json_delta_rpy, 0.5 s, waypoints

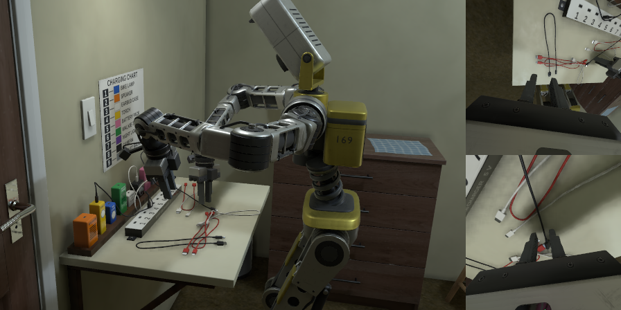R 379 -60 36, -5 13 -99, -45 -89 -9, 24. L 374 316 213, -10 -34 -93, 1 -94 35, 27. Base. Camera -22 1434 672, 19 -94 -29, -98 -21 3

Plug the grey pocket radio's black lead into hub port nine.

{"right": {"position": {"x": -1.2, "y": 1.7, "z": -14.9}, "rotation": {"roll": 0.3, "pitch": 0.5, "yaw": 0.2}}, "left": {"position": {"x": 0.0, "y": 0.3, "z": 0.0}}}
